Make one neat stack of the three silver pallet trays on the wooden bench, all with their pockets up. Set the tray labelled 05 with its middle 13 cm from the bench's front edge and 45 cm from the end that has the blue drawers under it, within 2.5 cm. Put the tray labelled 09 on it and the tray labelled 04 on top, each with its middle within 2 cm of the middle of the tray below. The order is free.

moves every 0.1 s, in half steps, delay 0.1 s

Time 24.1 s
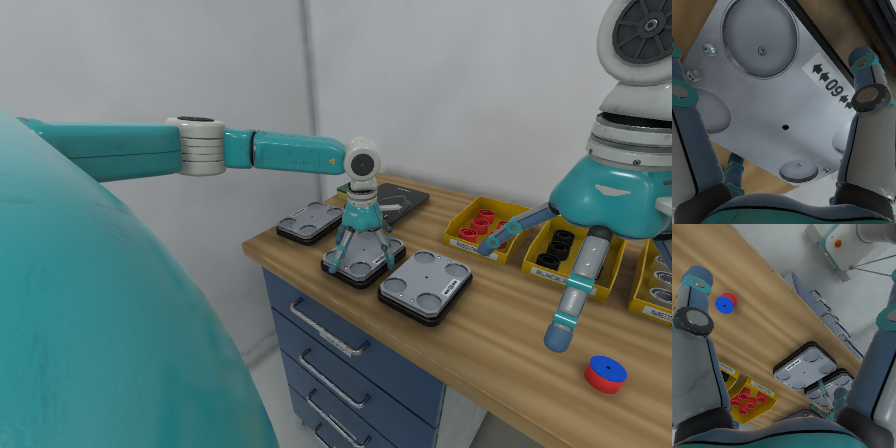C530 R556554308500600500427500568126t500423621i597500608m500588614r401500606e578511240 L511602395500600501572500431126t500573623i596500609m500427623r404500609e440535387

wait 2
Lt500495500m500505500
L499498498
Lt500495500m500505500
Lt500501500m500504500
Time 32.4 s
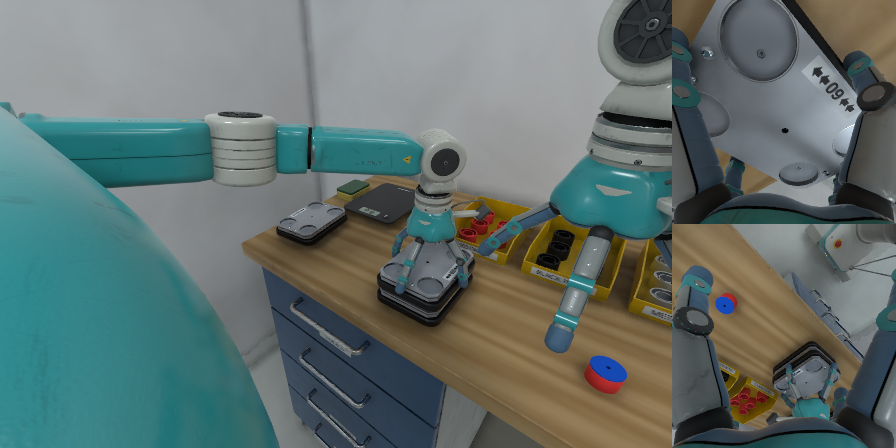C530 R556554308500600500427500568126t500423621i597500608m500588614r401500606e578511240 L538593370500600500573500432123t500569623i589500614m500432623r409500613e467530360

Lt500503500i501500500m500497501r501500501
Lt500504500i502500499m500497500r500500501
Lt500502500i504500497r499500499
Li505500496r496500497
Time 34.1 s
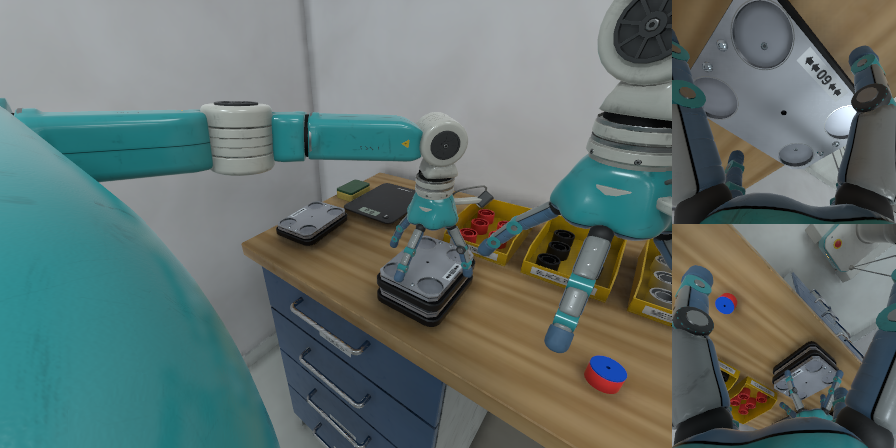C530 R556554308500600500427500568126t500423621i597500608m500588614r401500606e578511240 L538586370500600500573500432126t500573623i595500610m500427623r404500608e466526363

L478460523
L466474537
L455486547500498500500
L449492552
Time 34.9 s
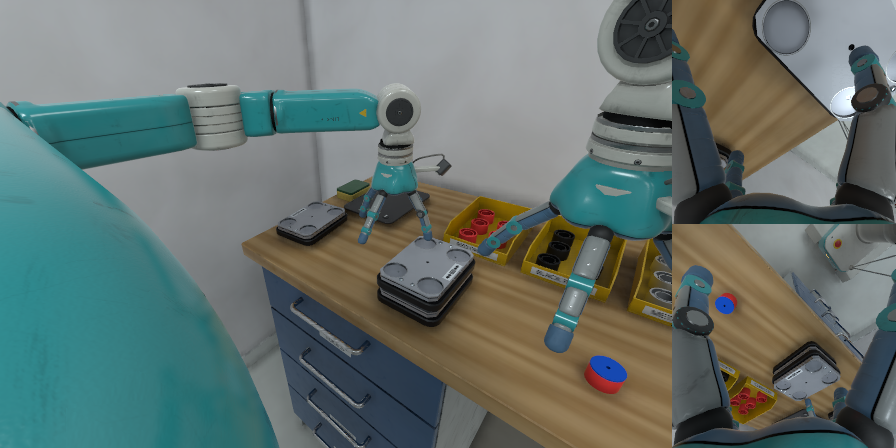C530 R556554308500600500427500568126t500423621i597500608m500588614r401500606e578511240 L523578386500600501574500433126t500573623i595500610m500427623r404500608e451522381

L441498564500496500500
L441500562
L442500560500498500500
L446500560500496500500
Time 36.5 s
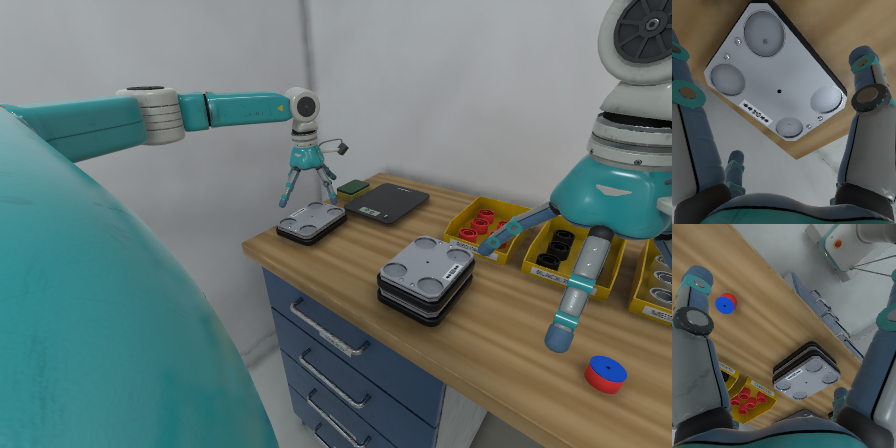C530 R556554308500600500427500568126t500423621i597500608m500588614r401500606e578511240 L480583436500600500579500438126t500573623i595500610m500427623r404500608e419524398

L497532499
L499526498
L499516498
L499510498
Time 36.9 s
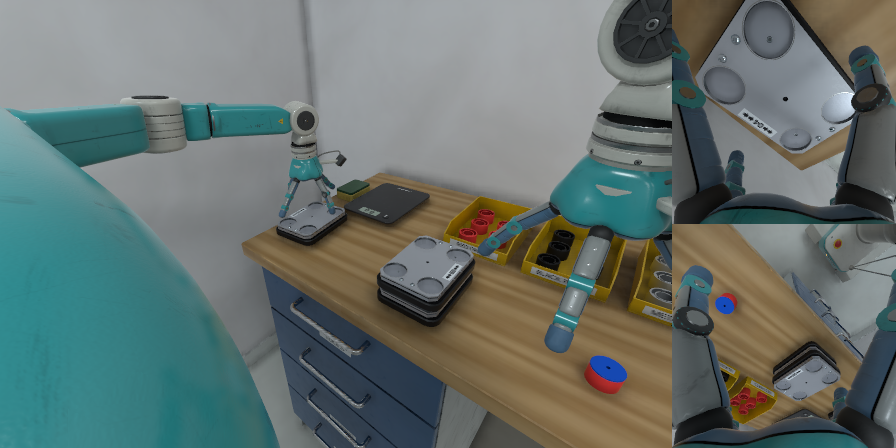C530 R556554308500600500427500568126t500423621i597500608m500588614r401500606e578511240 L479591437500600500579500438126t500573623i595500610m500427623r404500608e419527397

hold
hold
hold
L499498498
L499500498
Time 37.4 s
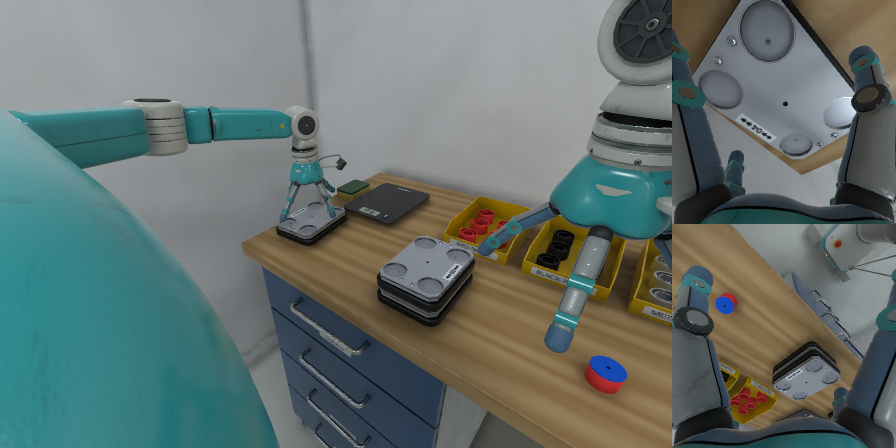C530 R556554308500600500427500568126t500423621i597500608m500588614r401500606e578511240 L480592437500600500579500438126t500573623i595500610m500427623r404500608e419528397

L499504498
L499508498
L499510498
L499508498
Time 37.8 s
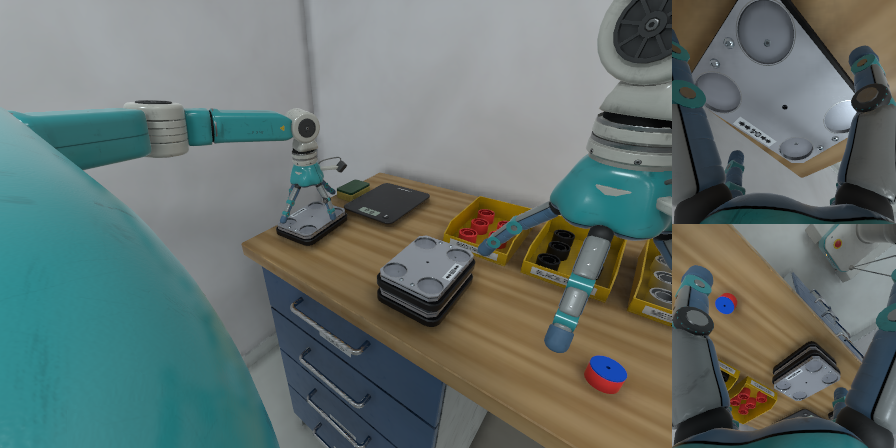C530 R556554308500600500427500568126t500423621i597500608m500588614r401500606e578511240 L480594436500600500579500438126t500573623i595500610m500427623r404500608e420529397

L499508498
L499508498
L500508500
L500508500
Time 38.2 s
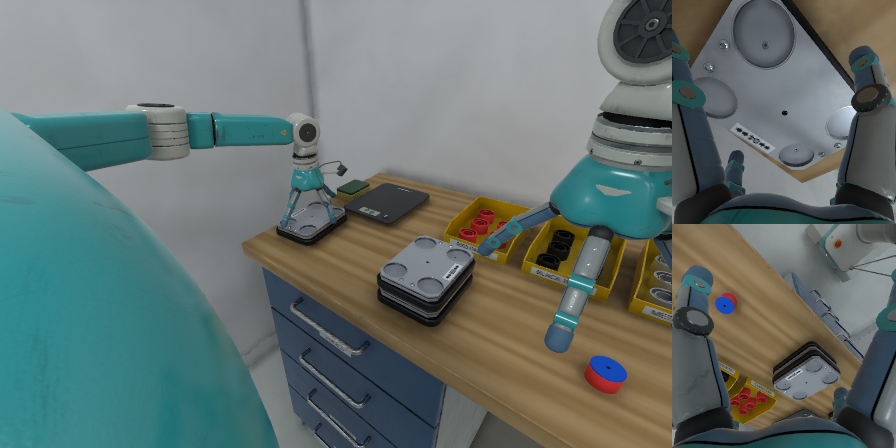C530 R556554308500600500427500568126t500423621i597500608m500588614r401500606e578511240 L480597437500600500579500438126t500573623i595500610m500427623r404500608e420530397

L499510498
L497510499
L497510499
L498508501
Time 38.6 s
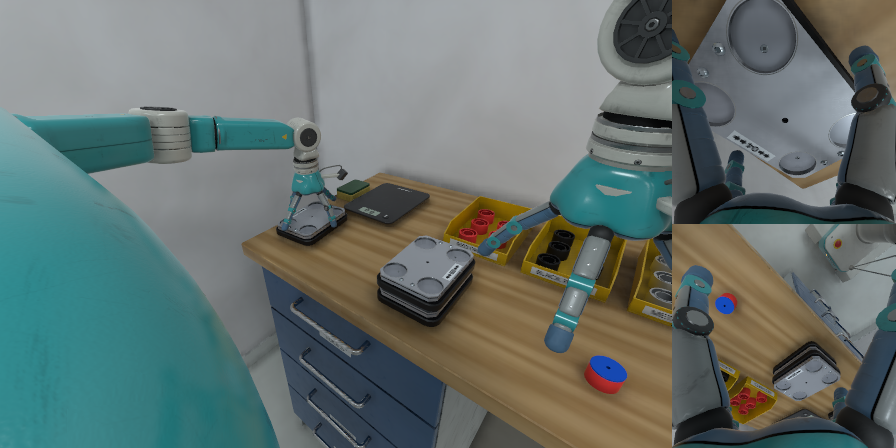C530 R556554308500600500427500568126t500423621i597500608m500588614r401500606e578511240 L480599437500600500579500438126t500573623i595500610m500427623r404500608e421532396

L500508500
L499506498
L499506498
hold
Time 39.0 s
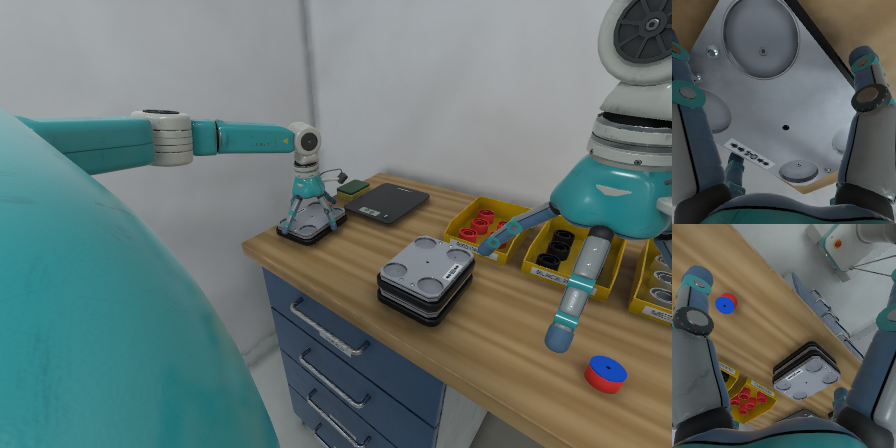C530 R556554308500600500427500568126t500423621i597500608m500588614r401500606e578511240 L480602437500600500579500438126t500573623i595500610m500427623r404500608e422533396

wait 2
Lt500495500m500505500
hold
Lt500495500
Lt500501500m500503499
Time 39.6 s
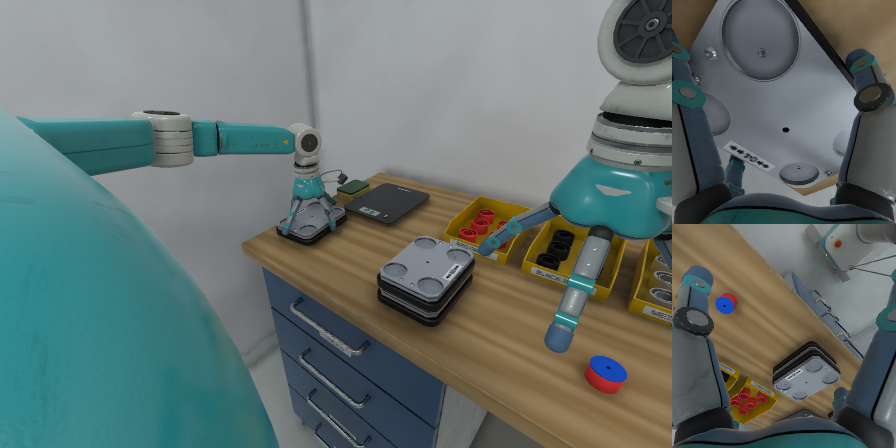C530 R556554308500600500427500568126t500423621i597500608m500588614r401500606e578511240 L480602437500600500579500438125t500570623i595500610m500432624r404500608e422533396

Lt500500501m500500499
Lt500488503i500500499m500516503r502500502
Lt500474504i498500502m500533504r505500504
Lt500466502i496500504m500546500r505500504
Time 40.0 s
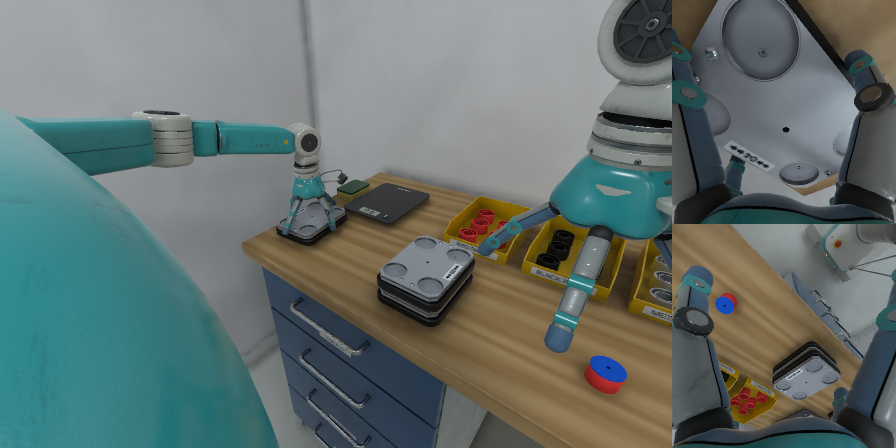C530 R556553308500600500427500568126t500423621i597500608m500588614r401500606e578511240 L480602437500600500579500438121t500569624i593500611m500434623r404500609e422533396

Lt500468502i495500504m500546499r505500504
Lt500467501i495500504m500547498r505500504
Li495500503r505500504
Li495500503r505500504
hold
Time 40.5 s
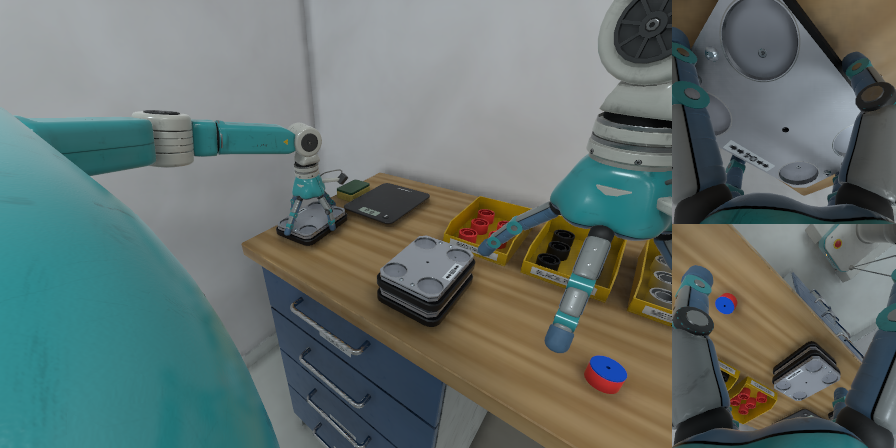C530 R556554308500600500427500568126t500423621i597500608m500588614r401500606e578511240 L480602437500600501579500438119t500567624i589500614m500435624r409500613e422533396

Li494500504
L499494498r507500505
L497490499
L497486499
L499478498
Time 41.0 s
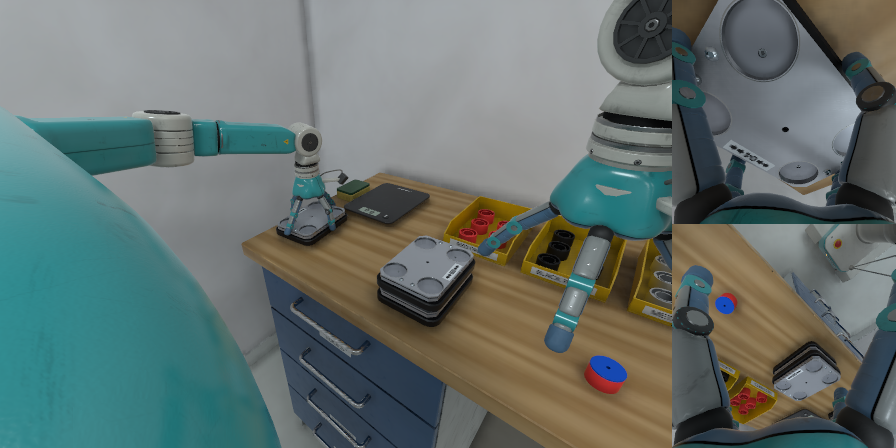C530 R556554308500600500427500568126t500423621i597500608m500588614r401500606e578511240 L480602437499600500579501438119t500567624i589500615m500435624r409500613e422533396

L501470497
L499466498
L499462498
L501458497
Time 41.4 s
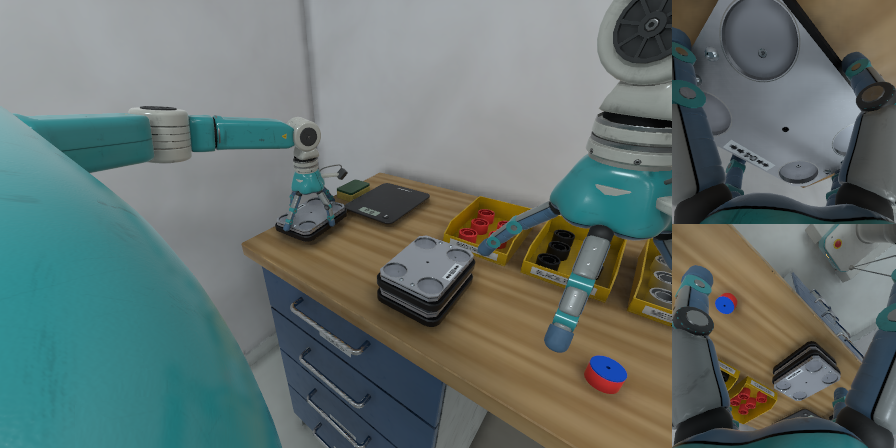C530 R556554308500600500427500568126t500423621i597500608m500588614r401500606e578511240 L480598437500600500579501438119t500567624i589500615m500435624r410500614e420531396

L502456495
L505458491
L511460486
L517462479
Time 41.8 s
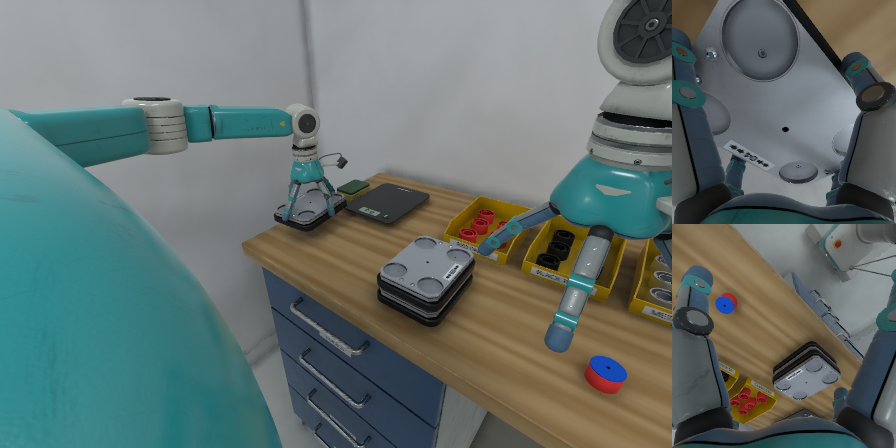C530 R556554308500600500427500568126t500423621i597500608m500588614r401500606e578511240 L480590436500600501579500438119t500567624i589500615m500434624r410500614e419527397

L521462475500502500500
L525468469
L529476463
L531478462500502500500
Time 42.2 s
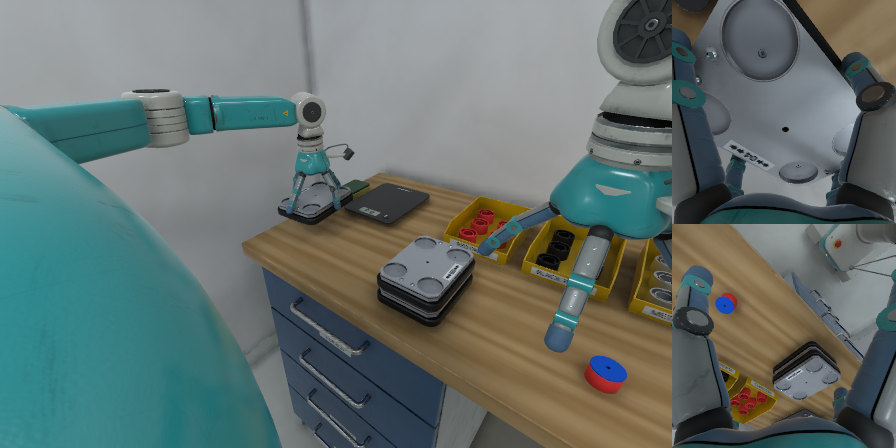C530 R556554308500600500427500568126t500423621i597500608m500588614r401500606e578511240 L485584431500600500578500438119t500567624i589500615m500434624r410500614e421524397

L530480460
L532478459500502500500m500546498
L534476458
L535472460500502500500
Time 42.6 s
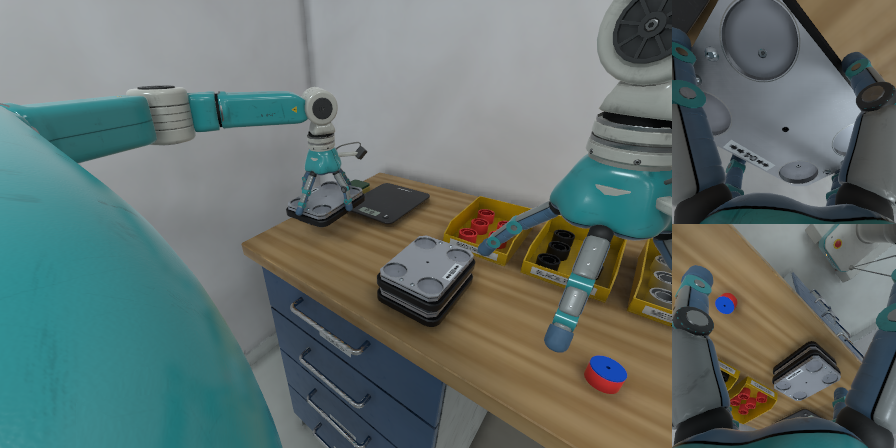C530 R556554308500600500427500568126t500423621i597500608m500588614r401500606e578511240 L492581423500600500578501437119t500567624i589500615m500434624r410500614e425523396

L535474456
L536474453499502498500
L535478451
L535482451500502500500
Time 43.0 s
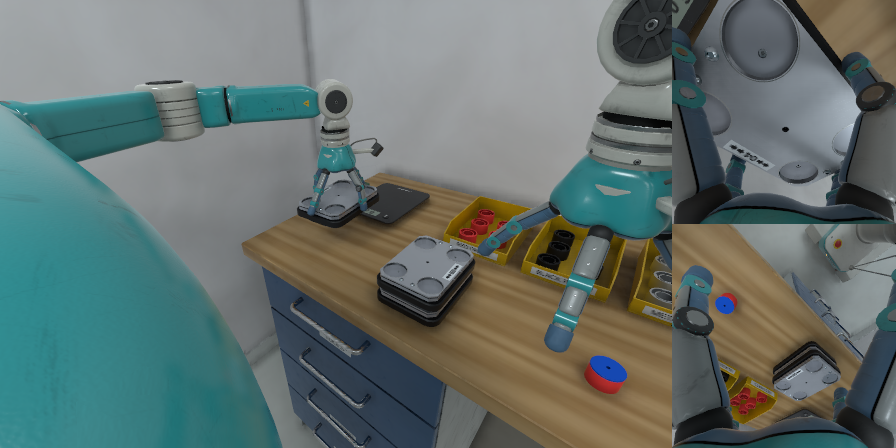C530 R556554308500600500427500568126t500423621i597500608m500588614r401500606e578511240 L500577414500600500577500436119t500567624i589500615m500434624r410500614e430521394

L537488452500504500500
L538490454
L538492454
L536490455500502500500
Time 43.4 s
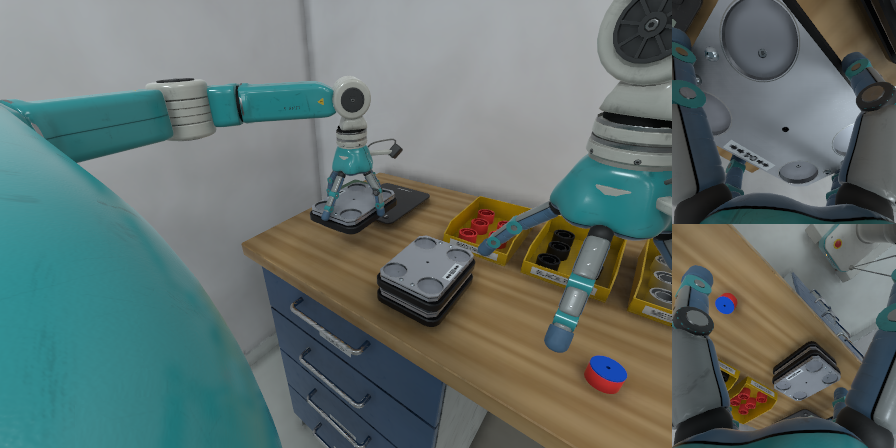C530 R556554308500600500427500568126t500423621i597500608m500588614r401500606e578511240 L508576404500600500575500434119t500567624i589500615m500434624r410500614e436521391

L536492455
L536492457
L534492458502502499500
L534490458
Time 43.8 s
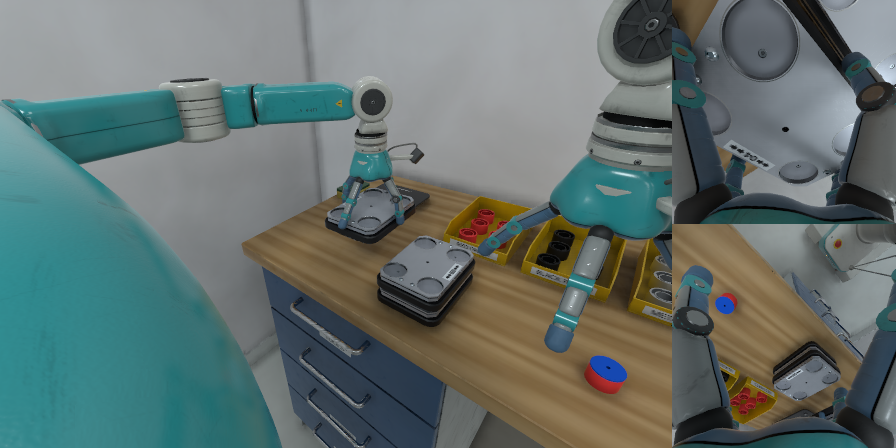C530 R556554308500600500427500568126t500423621i597500608m500588614r401500606e578511240 L516576395500600500575500434119t500567624i589500615m500434624r410500614e444520386

L533492456500502500500
L534494458
L532496459500502500500
L533494461
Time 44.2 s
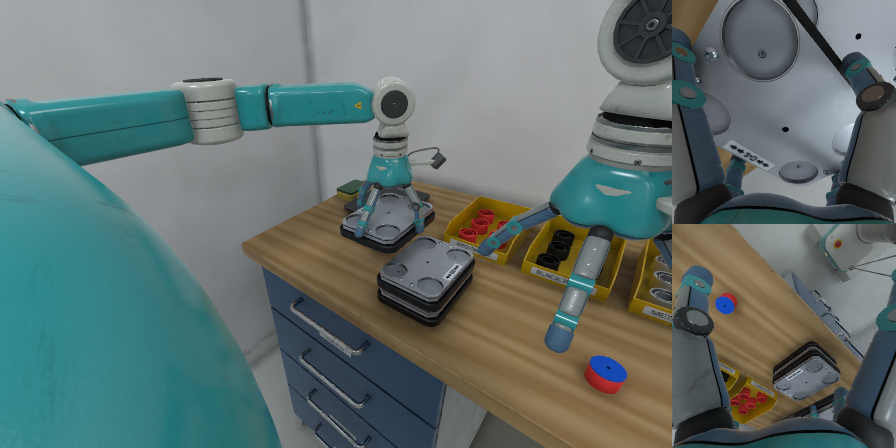C530 R556554308500600500427500568126t500423621i597500608m500588614r401500606e578511240 L524576386499600500574500433119t500567624i589500615m500434624r410500614e451520381

L531494462
L530492464
L528492465
L525494469
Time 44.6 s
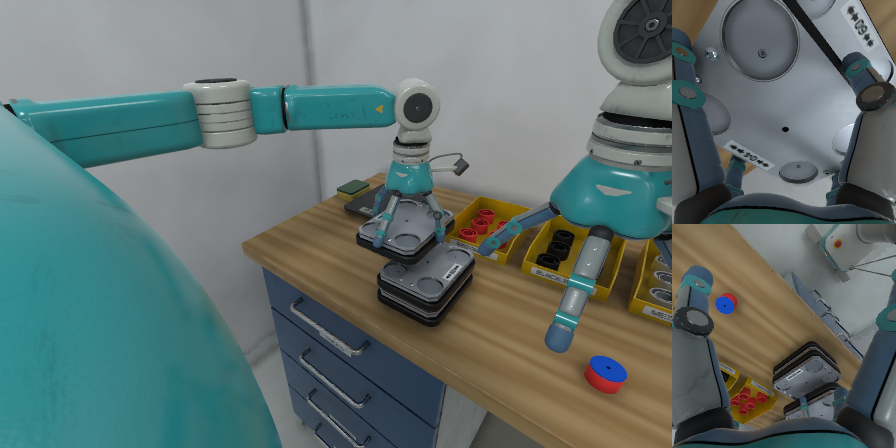C530 R556554308500600500427500568126t500423621i597500608m500588614r401500606e578511240 L531576378499600500574501432119t500567624i589500615m500434624r410500614e459520374

L522496472
L520496476
L516498477
L511504482
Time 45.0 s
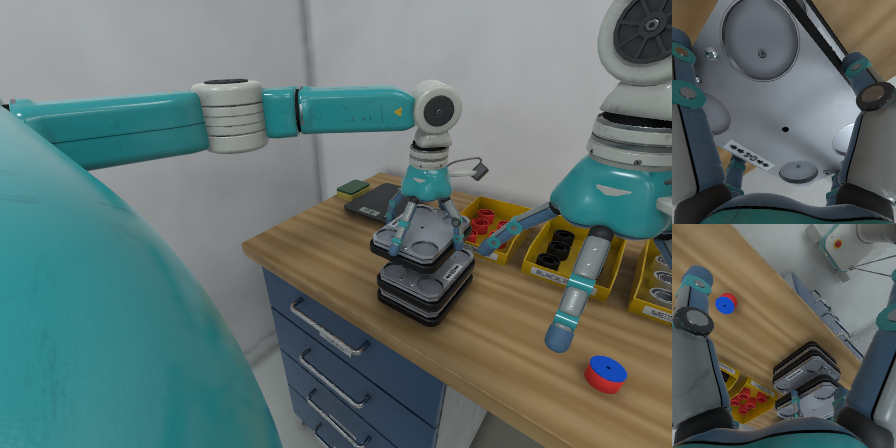C530 R556554308500600500427500568126t500423621i597500608m500588614r401500606e578511240 L536576372499600500574501432119t500567624i589500615m500434624r410500614e464520367

L508508488
L504510494
L502508495
L501504497
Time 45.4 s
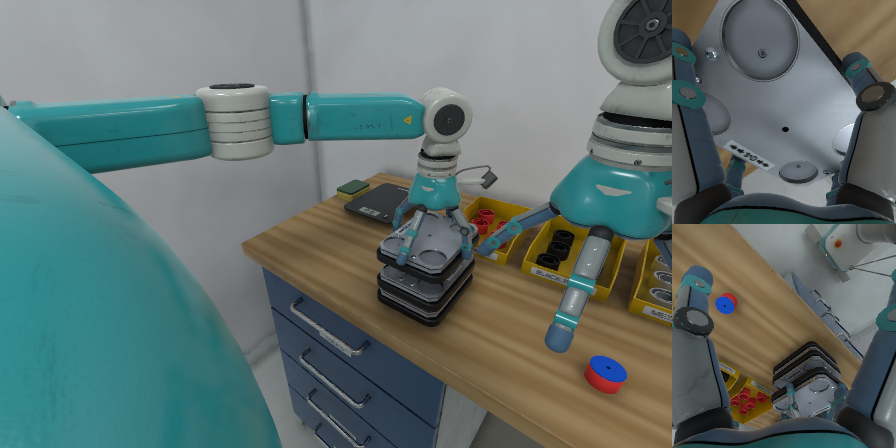C530 R556554308500600500427500568126t500423621i597500608m500588614r401500606e578511240 L538579370499600500573501432119t500567624i589500615m500434624r410500614e466522363

L499500498
L497496499
hold
hold
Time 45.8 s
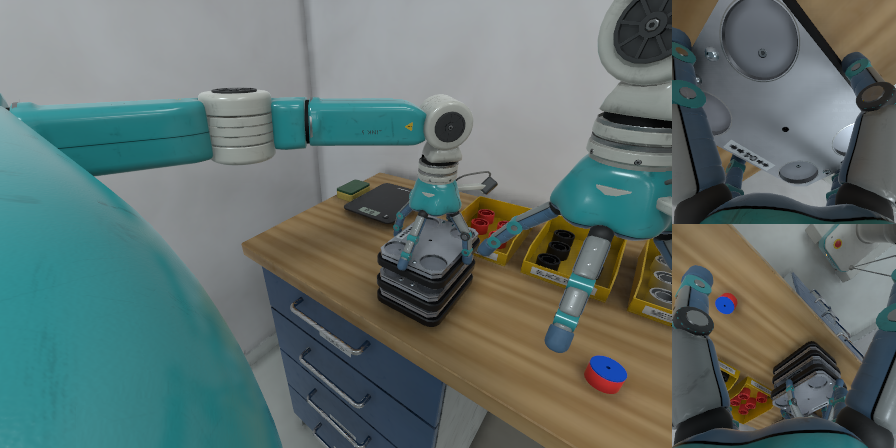C530 R556554308500600500427500568126t500423621i597500608m500588614r401500606e578511240 L539581370499600500574501432119t500567624i589500615m500434624r410500614e467522362

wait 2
L497494499
L497496499
L497500499
L498500496
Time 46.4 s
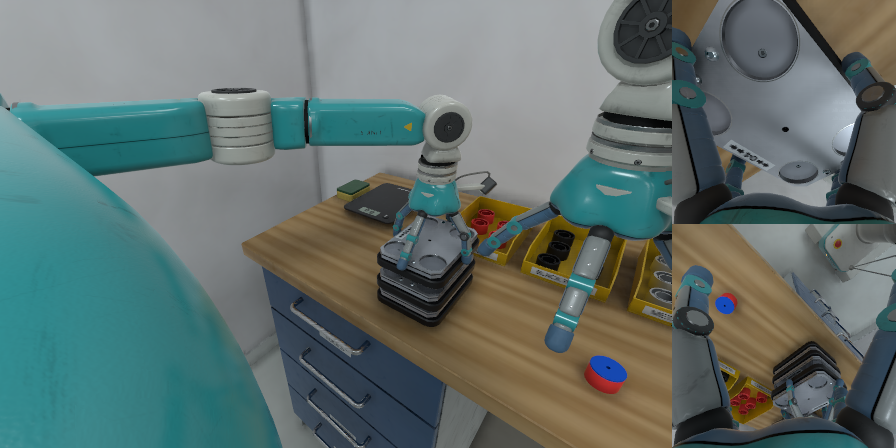C530 R556554308500600500427500568126t500423621i597500608m500588614r401500606e578511240 L538581370500600500574500432119t500567624i589500615m500434624r410500614e466523362

L498500496t500467501m500545498
L498500496
L497500499
L499500498
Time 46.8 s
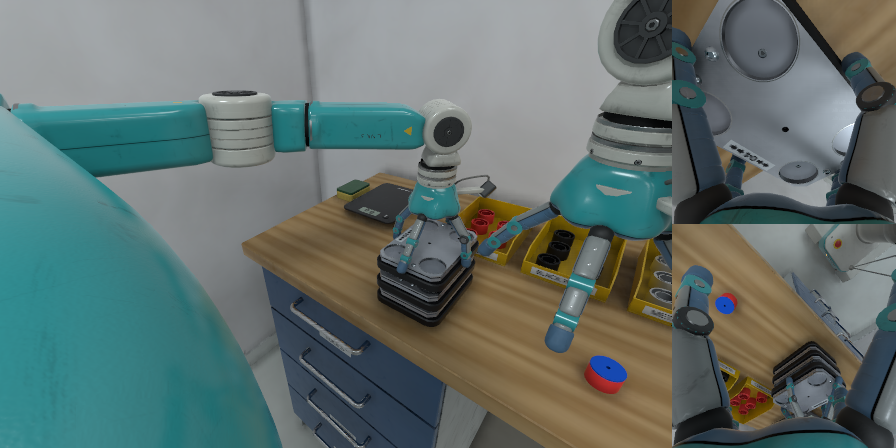C530 R556554308500600500427500568126t500423621i597500608m500588614r401500606e578511240 L538583370500600500574501432119t500567624i589500615m500434624r410500614e467523362

L499500498
L499500498
L497500499
L497500499
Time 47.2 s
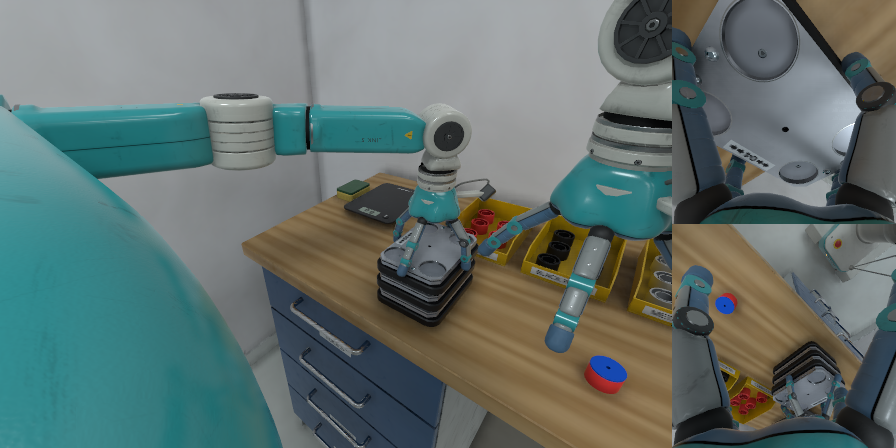C530 R556554308500600500427500568126t500423621i597500608m500588614r401500606e578511240 L539584370499600500573501432119t500567624i589500615m500434624r410500614e467524361

L497502499
L497492499
hold
L499494498
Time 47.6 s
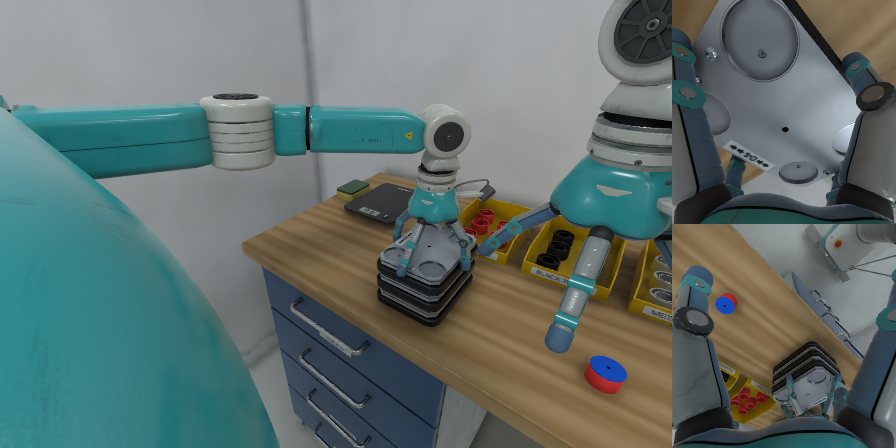C530 R556554308500600500427500568126t500423621i597500608m500588614r401500606e578511240 L538584370499600500574501432119t500567624i589500615m500434624r410500614e467524361

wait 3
L499498498t500480503i497500502m500527503r503500502
Lt500497501i499500500m500505501r501500500
Lt500501500i499500500m500499500r501500500
Lt500502500i500500501m500498500r499500500
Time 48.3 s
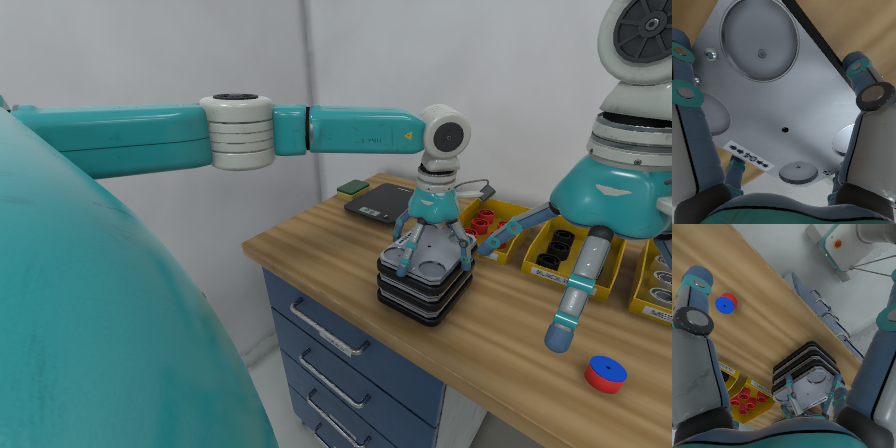C530 R556553308500600500427500568126t500423621i597500608m500588614r401500606e578511240 L538584370500600500574501432122t500568623i589500614m500433623r409500613e467524361

Lt500503500i499500501m500497501r497500498
L497496499t500505500i499500501m500497501
Lt500503500i504500497m500498500
Li505500496r498500499
Lt500499500i506500495m500499499r498500498
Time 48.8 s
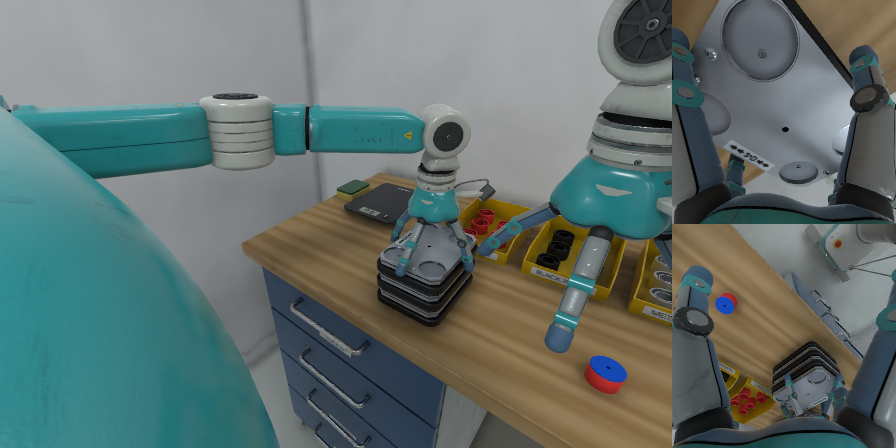C530 R556554308500600500427500568126t500423621i597500608m500588614r401500606e578511240 L538584370500600500574500432126t500574623i590500614m500428624r406500611e467524362

hold
Lr498500498
Lr497500497
hold
L499494498
L499488498r498500498
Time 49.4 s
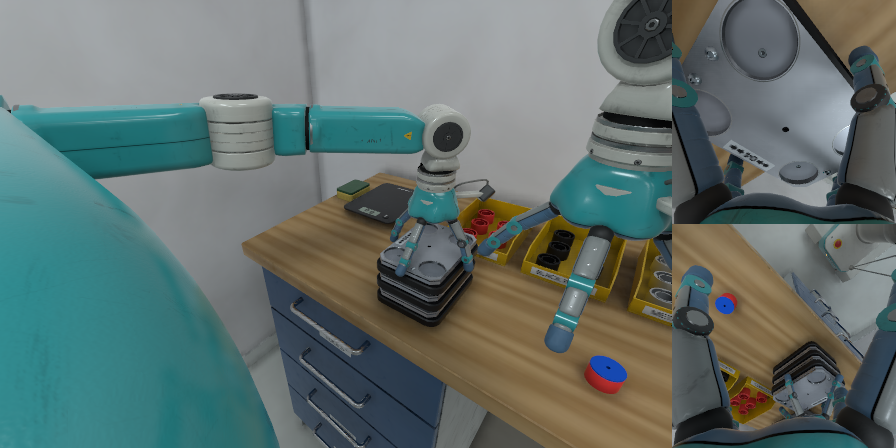C530 R556554308500600500427500568126t500423621i597500608m500588614r401500606e578511240 L538584370500600500574500432126t500573623i596500609m500427623r406500611e467524362

L499480498
L499472498
L497464497r498500498
L497452497
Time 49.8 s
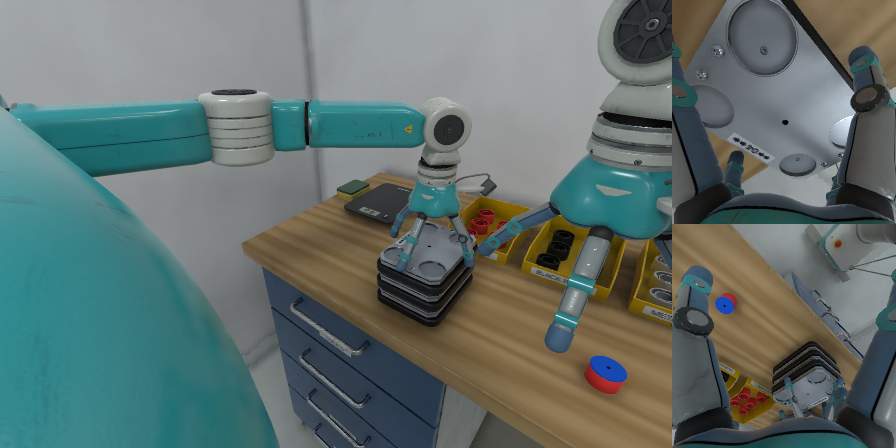C530 R556554308500600500427500568126t500423621i597500608m500588614r401500606e578511240 L538581370500600500574500432126t500573623i596500609m500427623r407500612e467523362

L494442501r498500498
L483440506r498500498
L468446512r498500498
L447458520r498500498
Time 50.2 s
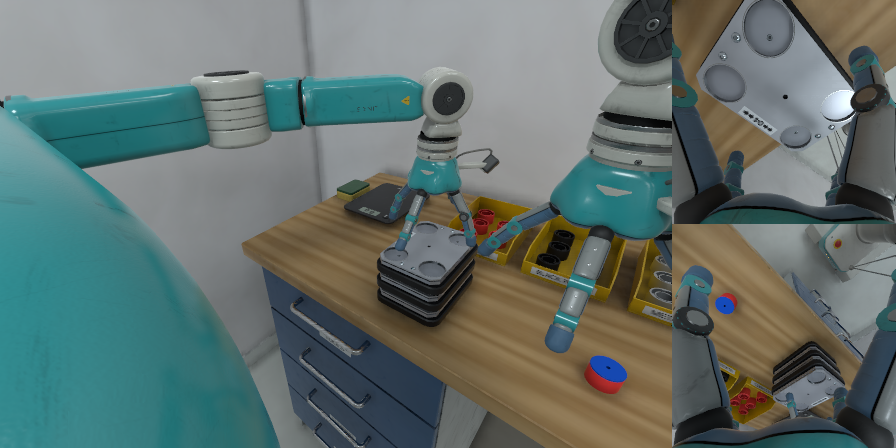C530 R556554308500600500427500568126t500423621i597500608m500588614r401500606e578511240 L537570370500600500573501432126t500573623i596500609m500427623r408500613e465517366

L435468525
L428474531
L426476531r496500497
L426476530
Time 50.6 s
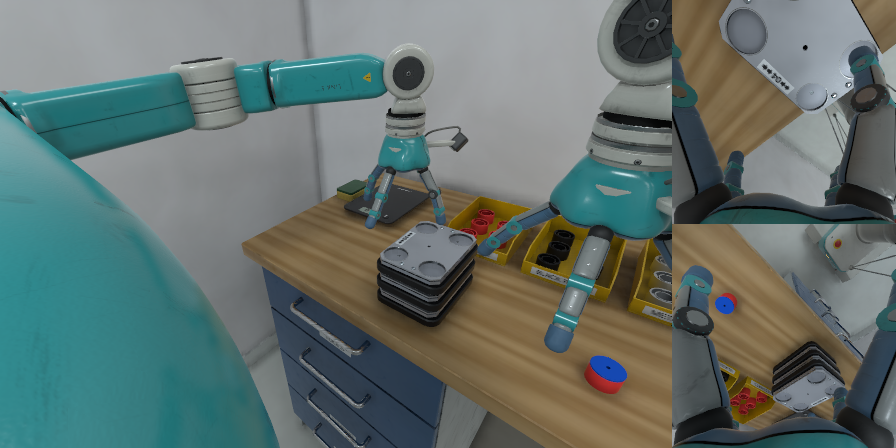C530 R556554308500600500427500568126t500423621i597500608m500588614r401500606e578511240 L524563376500600501573500432126t500573623i596500609m500427623r410500614e452513380

L425476528500502500500
L426476530r497500497
L427476533r497500497
L429478532498500501500r497500497
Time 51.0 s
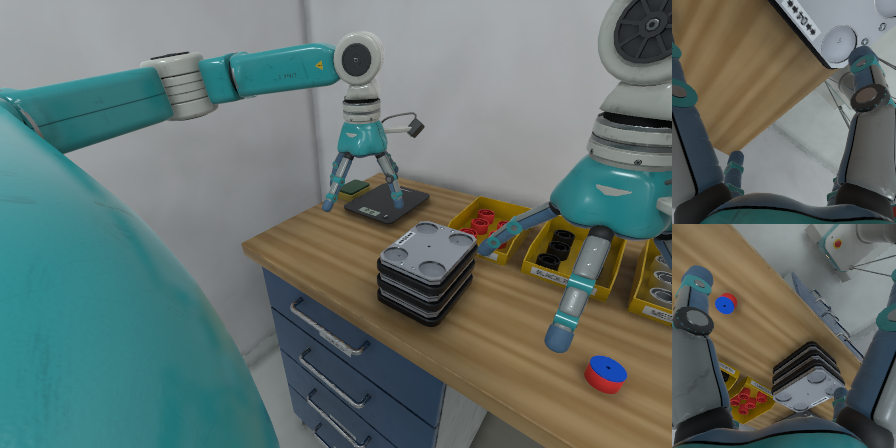C530 R556554308500600500427500568126t500423621i597500608m500588614r401500606e578511240 L509559382500600501573500432126t500573623i596500609m500427623r406500611e437511391

L430480530
L435480525
L440480523
L448482521
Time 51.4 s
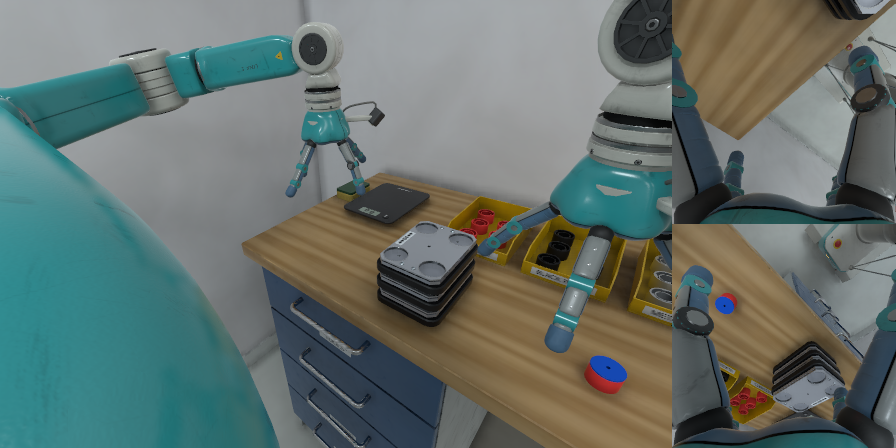C530 R556554308500600500427500568126t500423621i597500608m500588614r401500606e578511240 L494555389500600500573500432126t500573623i596500609m500427623r407500611e422510397

L454486519
L461488516
L470490511
L480492509
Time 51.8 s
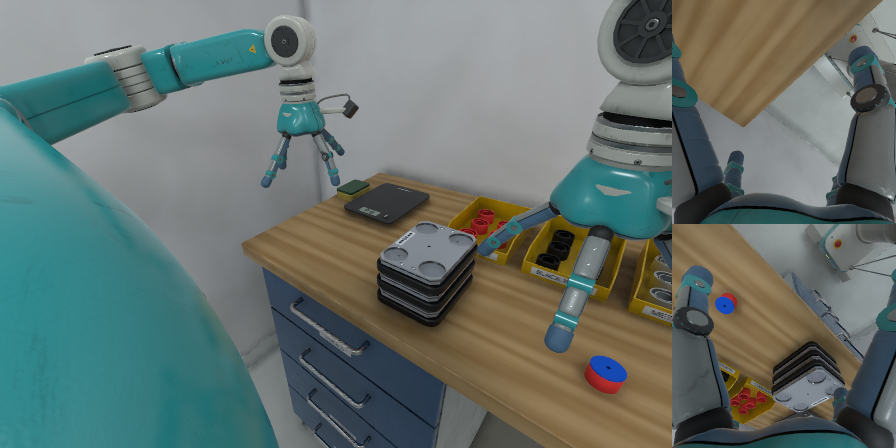C530 R556554308500600500427500568126t500423621i597500608m500588614r401500606e578511240 L484552394500600500573500432126t500573623i596500609m500427623r407500611e412508399

L487494506
L494496501
hold
hold
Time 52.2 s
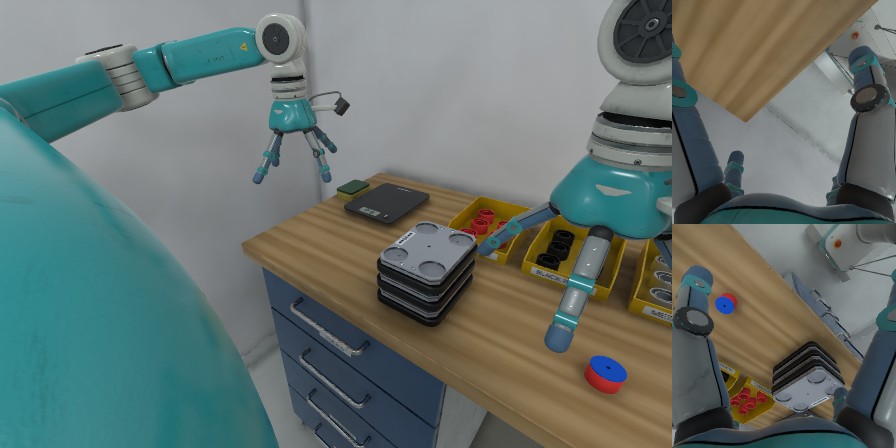C530 R556554308500600500427500568126t500423621i597500608m500588614r401500606e578511240 L481551395500600500573500432126t500573623i596500609m500427623r407500611e409508399

hold
hold
hold
hold
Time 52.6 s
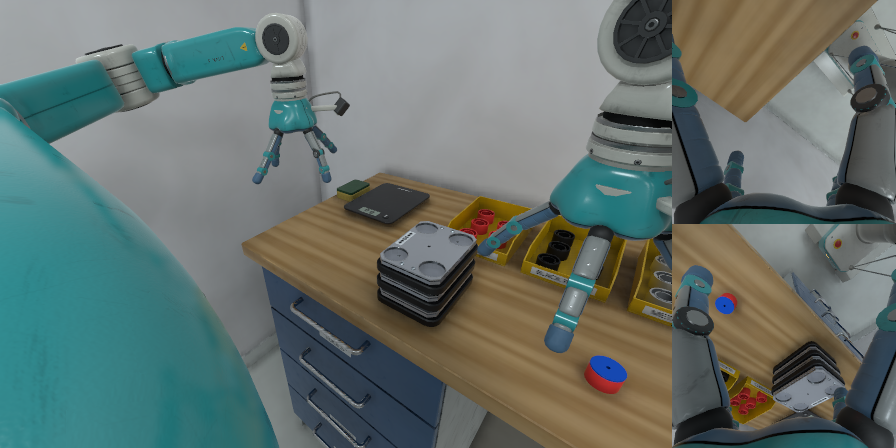C530 R556554308500600500427500568126t500423621i597500608m500588614r401500606e578511240 L481551395500600500573500432126t500573623i596500609m500427623r406500611e409508399

hold
hold
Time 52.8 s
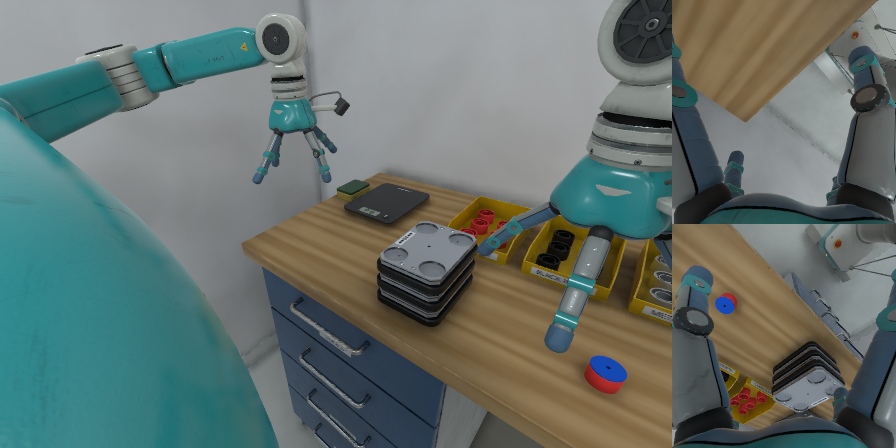C530 R556554308500600500427500568126t500423621i597500608m500588614r401500606e578511240 L481551395500600500573500432126t500573623i596500609m500427623r406500611e409508399

hold
hold
hold
Lr497500497
hold
hold
hold
hold
hold
hold
hold
hold
hold
hold
hold
hold
hold
hold
hold
hold
hold
hold
hold
hold
hold
hold
hold
hold
hold
hold
hold
hold
hold
hold
hold
hold
hold
hold
hold
hold
Lr497500497
hold
hold
hold
hold
hold
hold
hold
hold
hold
hold
hold
hold
hold
hold
hold
hold
hold
hold
hold
hold
hold
hold
hold
hold
hold
hold
hold
hold
hold
Lr497500497
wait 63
Lr499500499
done
